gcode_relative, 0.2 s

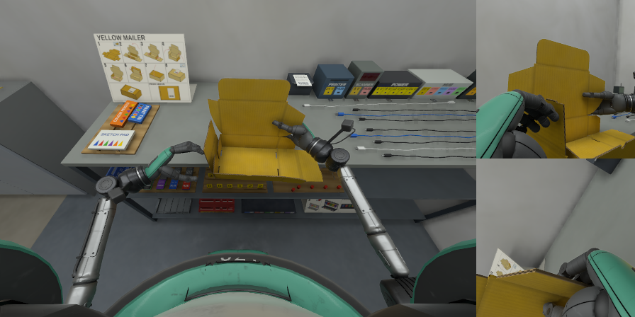R 528 -133 993, 26 96 14, 94 -22 -25, 0, tips 16 41 124, 22 53 121, 1 57 127, -14 62 123, -27 67 110. L 376 128 955, 10 -88 -47, -76 24 -60, 70, tips 15 -4 124, 21 -89 125, 4 -90 125, -13 -90 121, -27 -90 109. Base. Head 0 50. Camera 100 0 1360, 60 0 -80, 0 -100 0

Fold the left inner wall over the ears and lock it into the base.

T2 G91 G1 X-0.1 Y-23.9 Z-0.6 A0.2 B-2.1 C-1.1 S70.4
